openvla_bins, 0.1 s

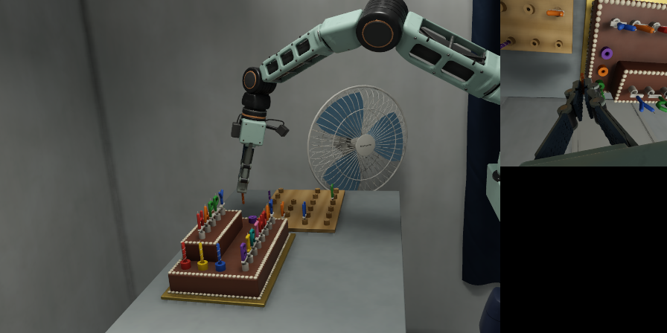R -20 50 1303, -16 95 25, 7 27 -96, 5. Base. Camera 539, -8 -96 -27

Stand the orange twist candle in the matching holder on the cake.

125 132 119 127 127 128 0 128 128 128
